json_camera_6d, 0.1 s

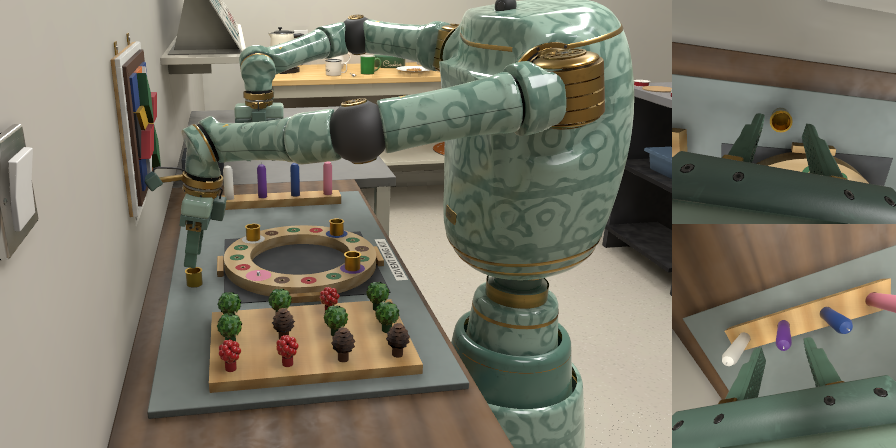R -178 -163 1579, 0 93 36, 100 -3 7, 48. L -258 54 1198, -19 92 36, -5 -37 93, 48. Base. Camera 557, 0 -93 -36
{"right": {"position": [-0.178, -0.163, 1.579], "rotation": [-0.073, -0.361, 0.930, 0.997, -0.027, 0.067], "gripper": 0.048}, "left": {"position": [-0.258, 0.054, 1.198], "rotation": [-0.980, -0.161, -0.114, -0.047, -0.370, 0.928], "gripper": 0.048}, "base": [0.000, 0.000, 0.000]}

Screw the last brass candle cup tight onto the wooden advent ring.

{"right": {"position": [-0.178, -0.164, 1.578], "rotation": [-0.073, -0.362, 0.929, 0.997, -0.027, 0.067], "gripper": 0.048}, "left": {"position": [-0.257, 0.060, 1.199], "rotation": [-0.979, -0.167, -0.114, -0.045, -0.368, 0.929], "gripper": 0.048}, "base": [0.000, 0.000, 0.000]}
